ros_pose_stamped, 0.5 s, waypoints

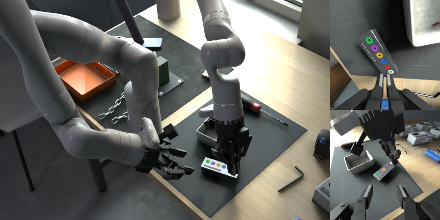R 185 -495 89, 70 31 -64, 41 -91 0, 53. L 318 -471 49, 12 -38 -92, 75 64 -17, 6. Camera 286 -1185 981, -13 69 -71, 99 11 -8
right_pose: {position: {x: 0.1846, y: -0.4945, z: 0.0894}, orientation: {x: -0.887, y: -0.189, z: -0.413, w: 0.087}}
right_gripper: {position: 0.0526}
left_pose: {position: {x: 0.3180, y: -0.4709, z: 0.0492}, orientation: {x: 0.397, y: 0.895, z: -0.153, w: 0.132}}
left_gripper: {position: 0.0057}

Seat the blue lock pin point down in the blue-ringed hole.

right_pose: {position: {x: 0.1846, y: -0.4945, z: 0.0893}, orientation: {x: -0.887, y: -0.189, z: -0.412, w: 0.088}}
left_pose: {position: {x: 0.3179, y: -0.4714, z: 0.0442}, orientation: {x: 0.395, y: 0.896, z: -0.153, w: 0.133}}
left_gripper: {position: 0.0110}
